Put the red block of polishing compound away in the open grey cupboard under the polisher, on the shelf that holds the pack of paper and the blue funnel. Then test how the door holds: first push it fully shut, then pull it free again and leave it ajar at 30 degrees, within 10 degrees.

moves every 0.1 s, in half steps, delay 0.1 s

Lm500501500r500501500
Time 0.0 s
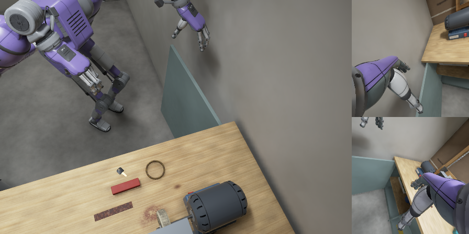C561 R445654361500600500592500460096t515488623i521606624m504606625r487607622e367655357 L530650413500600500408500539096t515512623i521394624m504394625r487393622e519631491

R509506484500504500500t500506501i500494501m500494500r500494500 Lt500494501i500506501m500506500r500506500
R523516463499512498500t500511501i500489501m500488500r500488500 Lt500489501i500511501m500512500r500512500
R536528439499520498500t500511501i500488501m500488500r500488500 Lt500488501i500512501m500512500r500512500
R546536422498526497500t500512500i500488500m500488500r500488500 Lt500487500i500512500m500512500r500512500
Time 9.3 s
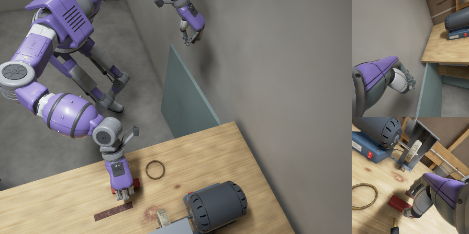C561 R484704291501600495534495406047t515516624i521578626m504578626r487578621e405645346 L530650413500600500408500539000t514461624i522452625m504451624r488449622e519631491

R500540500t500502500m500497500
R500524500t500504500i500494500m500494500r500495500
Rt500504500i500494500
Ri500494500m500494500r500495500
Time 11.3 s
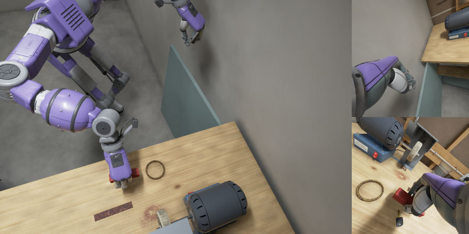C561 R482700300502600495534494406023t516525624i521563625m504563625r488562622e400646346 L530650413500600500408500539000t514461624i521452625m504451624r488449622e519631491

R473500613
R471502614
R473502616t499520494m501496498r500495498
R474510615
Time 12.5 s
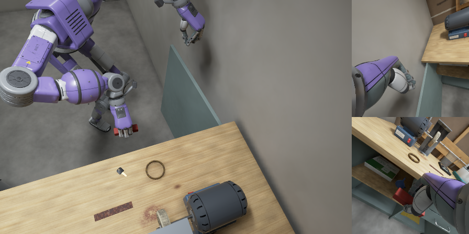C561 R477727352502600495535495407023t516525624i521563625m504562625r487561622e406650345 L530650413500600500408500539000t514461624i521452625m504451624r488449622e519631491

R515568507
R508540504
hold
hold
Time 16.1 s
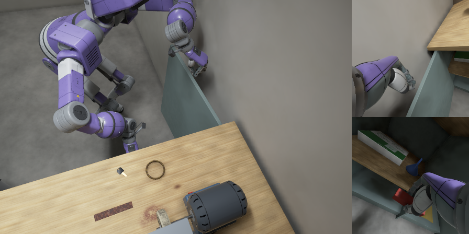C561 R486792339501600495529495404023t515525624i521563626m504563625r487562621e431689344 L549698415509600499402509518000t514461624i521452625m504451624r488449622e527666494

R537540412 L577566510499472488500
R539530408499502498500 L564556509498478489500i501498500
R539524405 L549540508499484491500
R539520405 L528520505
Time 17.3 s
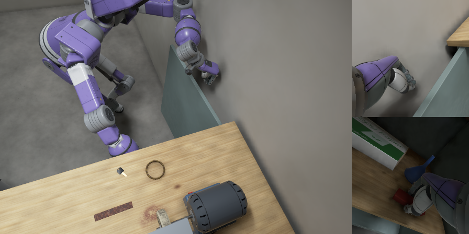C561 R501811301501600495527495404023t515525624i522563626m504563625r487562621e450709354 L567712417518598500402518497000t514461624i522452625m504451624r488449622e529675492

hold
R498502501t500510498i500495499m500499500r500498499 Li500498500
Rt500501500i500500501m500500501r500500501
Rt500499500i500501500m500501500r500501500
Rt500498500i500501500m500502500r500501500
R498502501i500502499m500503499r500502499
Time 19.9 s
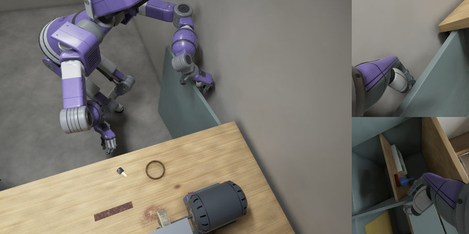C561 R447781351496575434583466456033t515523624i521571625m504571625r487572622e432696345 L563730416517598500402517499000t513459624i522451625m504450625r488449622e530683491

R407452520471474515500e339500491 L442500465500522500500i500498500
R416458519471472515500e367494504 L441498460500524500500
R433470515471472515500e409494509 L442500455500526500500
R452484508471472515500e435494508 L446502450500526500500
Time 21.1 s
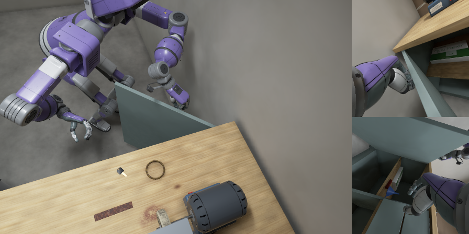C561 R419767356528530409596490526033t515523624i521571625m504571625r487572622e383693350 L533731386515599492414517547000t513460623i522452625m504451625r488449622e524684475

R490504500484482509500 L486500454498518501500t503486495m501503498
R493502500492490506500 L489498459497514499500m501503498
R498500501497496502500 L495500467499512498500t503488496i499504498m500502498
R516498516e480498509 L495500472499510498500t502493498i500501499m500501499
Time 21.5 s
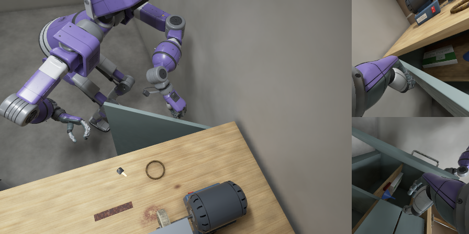C561 R418767356538521410592500539033t515523624i521571625m504571625r487572622e384694349 L529731376514599490420517558000t513458623i521452625m504451625r488449622e521684469

R535498534e458502519 L495500479500508500500t502498499i500499500m500501500e495504493
R554496555e436512534 L496498481498508501500m500501500e494504492
R566496569e416528555 L498498479500508500500i500499500m500501500
R575494577e409542569 L496500481500508500500
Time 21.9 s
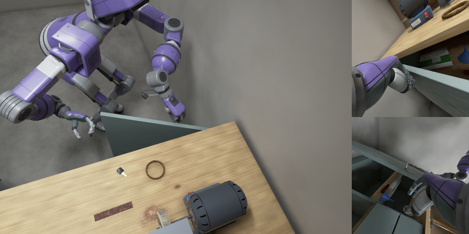C561 R424767362538520410592501539033t515523624i521571625m504571625r487572622e376694354 L528731371513599489424517563000t513460624i521452625m504450625r488449622e519685466

R573494578e426560572 L496502483500506500500i501498500
R575494577 L499500484498506501500t501497499
R571494572 L499498484500506500500
R562494562 L499480496
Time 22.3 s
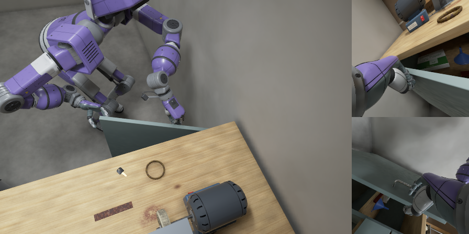C561 R439766378537520409593500538034t515523624i521571625m504571625r487572622e360706370 L527731367513599489427517567000t513460624i522452625m504450625r488449622e517685464

R548496549 L501454509
R528498530 L503432522
L500420529
R501500502 L503416537
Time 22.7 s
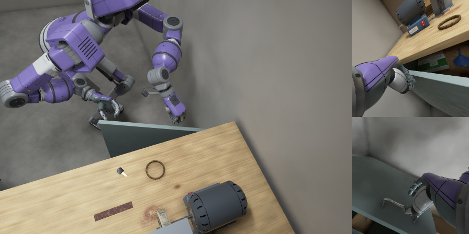C561 R450765388538521410592500538034t515523624i521571625m504571625r487572622e356719382 L527723368513599488429517568000t513460624i522452625m504450625r488449622e518681466

L508418543
L508428540
L505444533
L501470519
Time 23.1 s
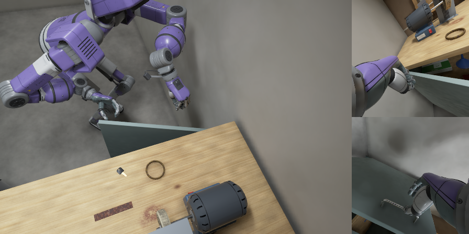C561 R450765388538521410592500539034t515523624i521571625m504571625r487572622e356719381 L529706376513598488428517568000t513460624i522452625m504450625r488449622e521672473

L503488508
L501498502
hold
R501500497t500501500m500499500r500499500
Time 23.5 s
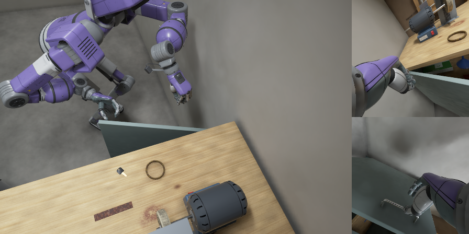C561 R450765388538521410592500539034t515523624i521571625m504571625r487572622e356719381 L529702379513599489429517568000t513460624i522452625m504450625r488449622e522670475

R509504484t500504499i500499500
R520510465t500501500i500500501
R527514450t500499500i500499500
R530516445
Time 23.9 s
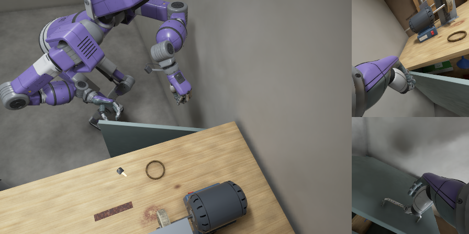C561 R452766383538521410592500539031t515525624i521571626m504571625r487571622e357719379 L529702379513599489428517568000t513460624i522452625m504450625r488449622e522670475

R527512450
R519510458 Li501497501
R516508467
R512506472t500501500m500499500r500498500 Li500498500
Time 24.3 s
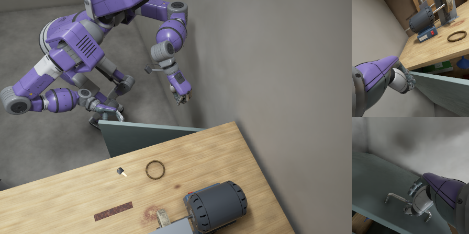C561 R457769373538521410592500539032t515523624i521570625m504571625r487571622e361718374 L529702379513599489428517568000t513460623i522451625m504450625r488449622e522670475

R509504482t500505500i500496500m500496500r500495500
R504502492
Rt500504500i500496500m500496500r500495500
Rt500504500i500496500m500496500r500495500
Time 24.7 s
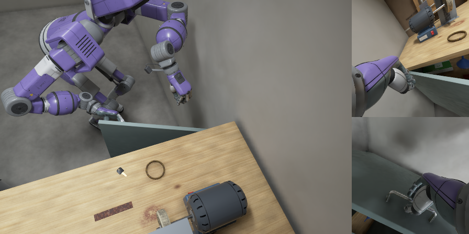C561 R458770370538521410592500539024t515527624i521567625m504567625r487566622e363718372 L529702379513599489428517568000t513460623i522452625m504450625r488449622e522670475

Rt500504500i500496500m500496500r500495500
Rt500504500i500496500m500496500r500495500
Rt500504500i500496500m500496500r500495500
Rt500504500i500496500m500496500r500495500
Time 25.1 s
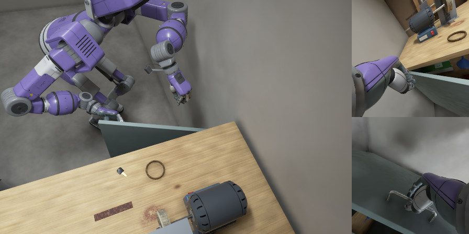C561 R458770370538521410592500539015t515532624i521562625m504562625r487560622e363718372 L529702379513599489428517568000t513460623i522452625m504450625r488449622e522670475

Rt499504500i500496500m500496500r500495500 Li501498500
R500500493t499504500i500496500m500496500r500495500
R502500474t500504500i500496500m500496500r500495500e513484479
R503502459t500499500i500496500m500496500e520478472
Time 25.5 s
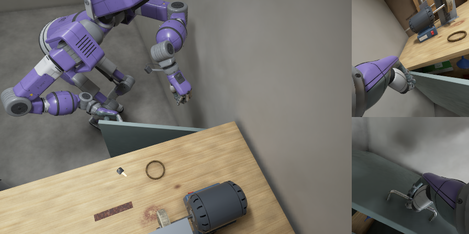C561 R458770369538521410592500539006t515536624i521557625m504557625r487554622e363717371 L529702379513599489428517568000t513460623i522452625m504450625r488449622e522670475

R505504448i500495500m500495500e520474469
R506502442500502500500i500495500m500495500e520472469
R505502436t501507498i500497498m500499499e525470469
R506502431t502520493i500492496m500497498e527462465
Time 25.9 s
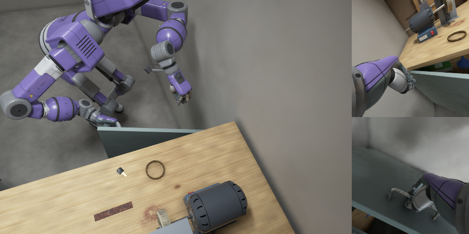C561 R459770358538521410592500539001t515536624i521552625m504551625r487551622e367712365 L529702379513599489428517568000t513460623i522452625m504450625r488449622e522670475

R507502418t504531486i499486493m501494496e534458462
R508500409500502500500t504530485i499484492m501493496e537456462
R511500410t505529484i498483491r501497500e538462467
R513500416500504500500m500494497e537470472
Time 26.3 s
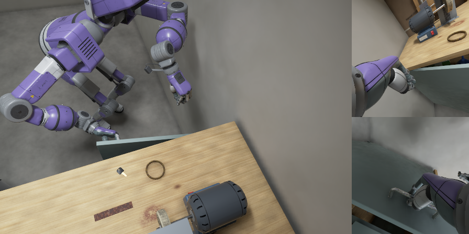C561 R460770341538521410592500539000t514544622i520551624m505549623r487553622e373703357 L529702379513599489428517568000t513460623i522452625m504450625r488449622e522670475

R514498425e528480481
R516498435r500497499e518486488
R515498444e516494491
R513498452
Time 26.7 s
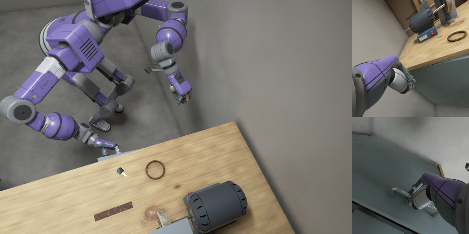C561 R463770326537520409593500538000t514544622i521550624m505549623r488549622e379698352 L529702379513599489428517568000t513460623i522452625m504450625r488449622e522670475

R511498463
R511498473
R511500478
R509500482500502500500
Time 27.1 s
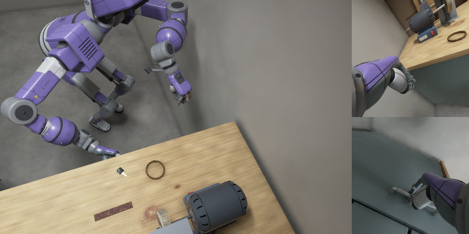C561 R465770318537520409593500537000t514545622i521551624m505549623r487548621e381697351 L529702379513599489428517568000t513460623i522452625m504450625r488449622e522670475

R507500485
R507500488
hold
hold
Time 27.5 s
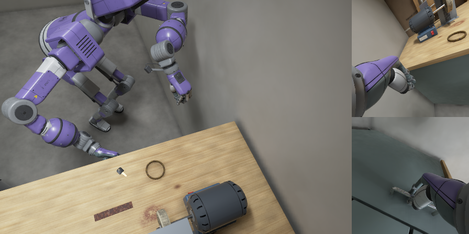C561 R465770316536520409593500537000t514545622i521551624m505549623r488547620e381699352 L529702379513599488429517568000t513460623i522452625m504450625r488449622e522670475

R499500503 Li501497501
R495500521 Lt500503500i501492502m500495501r499495501
R491500543 Lt500517501i501479503m500486501r499482501
R485500563e497492499 Lt500529501i502467502m500475501r500470501
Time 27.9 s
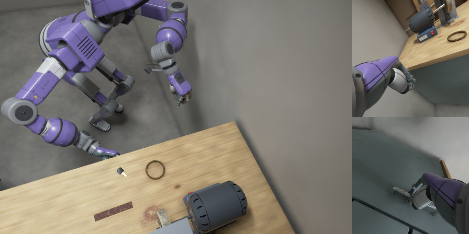C561 R465770318536520409593500537000t514545622i521551624m505549623r488548621e381698352 L529702379513599489428517568000t513461623i523449626m504448626r487446622e522670475

R482500580501498502500e489500505 Lt501526500i501471499m500474500r501478499
R483500589e476512514 Li498483497m500483499
R484498591e465528524 Lt501505500m500491499r500495499
R488498593e462536529
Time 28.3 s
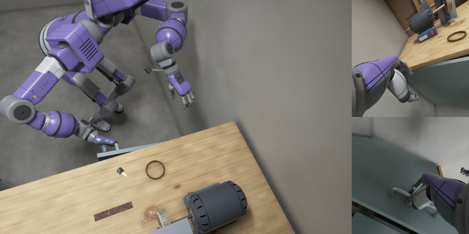C561 R461770334536521409593500537000t514545622i521551624m505549623r488547621e379698353 L529702379513599489429517568055t514489624i523418626m504420625r488421622e522670475

R493500592499498498500
R496500590 Li500501499
R500500592
R503498590500498500500 Lt501499500
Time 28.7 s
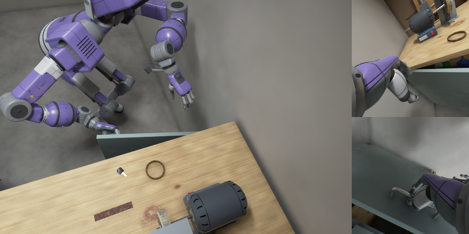C561 R459771352537520409593500538000t514545622i521551624m505549623r488548621e371707360 L529702379513599489428517568056t514489624i522418625m504418625r487418622e522670475

R507498588
R510498583 Li499500500
R513498579502498499500
R513498571t505527486e491548543
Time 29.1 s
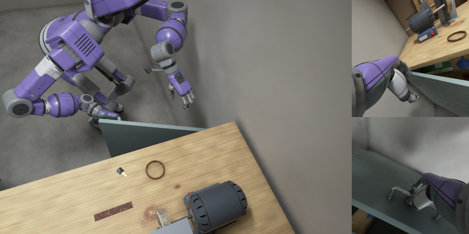C561 R460771369538520410592500539000t514545622i521551624m505549623r488547621e364718371 L529702379513599489428517568056t515489624i521418625m504418625r487418622e522670475

R512498560t504516492i499491495m500500499r499506501
R513498551500498500500t502495500i500506500m499512501r499513502
R512498545t501480503i500513501m500517502r498519501
R509500538t500478503i500514501m500512501r501512500
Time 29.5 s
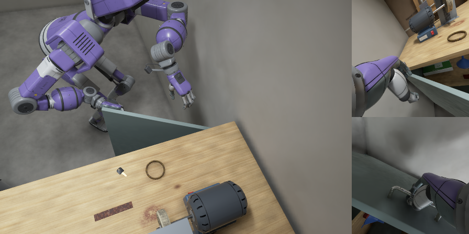C561 R463771381539521410592500540000t515544621i521555624m504556624r487556622e363727379 L529702379513599489428517568056t515489624i521418625m504418625r487418622e522670475

R503500522t500481503i500512501m500510501r501509499
R501500509r501505500
Rt500498500r500504500
Rm500501500
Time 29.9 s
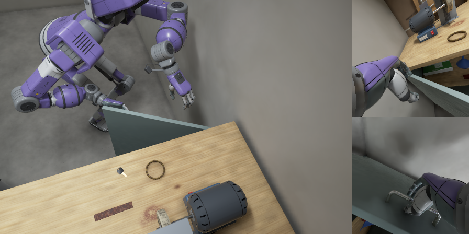C561 R463771385539521410592500540030t515524624i521569625m504569625r487568622e363730383 L529702379513599489428517568056t515489624i521418625m504418625r487418622e522670475

R499498503t500499500i500502500m500502500r500502500
R493496515r500502500
R486494529t500498500i500503500m500502500r500503500
R482492544t500493500i500507500m500507500r500508500
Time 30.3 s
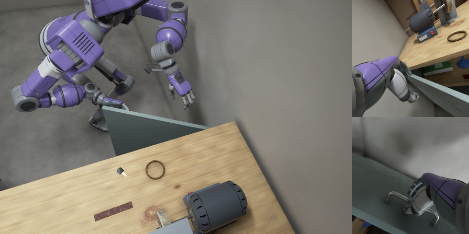C561 R462770387539521410592500540033t515523624i521571625m504571625r487571622e362730384 L529702379513599489428517568056t515489624i521418625m504418625r487418622e522670475

R477488555t500489500i500511500m500511500r500511500
R473486574m500509500
R471484588
R476486582
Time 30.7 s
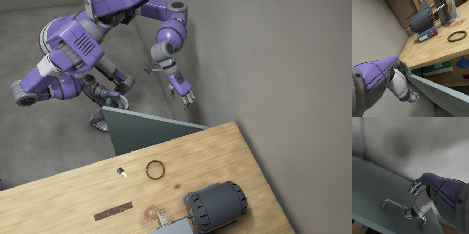C561 R458768400539521410592500540053t515513624i521581625m504581625r487582622e358732392 L529702379513599489428517568056t515489624i521418625m504418625r487418622e522670475

R482490563
R491494533
R496498512
hold
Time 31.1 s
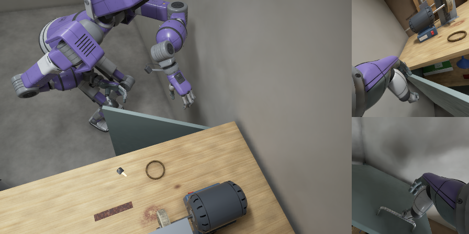C561 R455765411539521410592500540055t515512624i521582625m504582625r487582622e355733403 L529702379513599489428517568056t515489624i521418625m504418625r487418622e522670475

hold
hold
hold
R500500500
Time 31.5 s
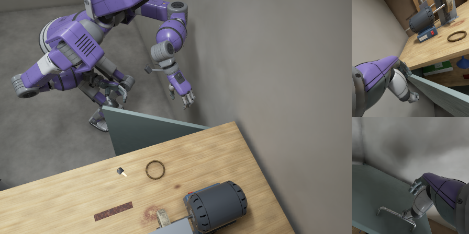C561 R455766411539521410592500540055t515512624i521582625m504582625r487582622e355733403 L529702379513599489428517568056t515489624i521418625m504418625r487418622e522670475

hold
hold
hold
hold
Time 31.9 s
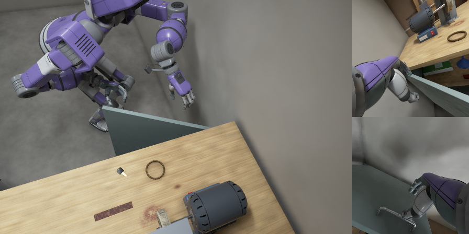C561 R455766411539521410592500540055t515512624i521582625m504582625r487582622e355733403 L529702379513599489428517568056t515489624i521418625m504418625r487418622e522670475

done
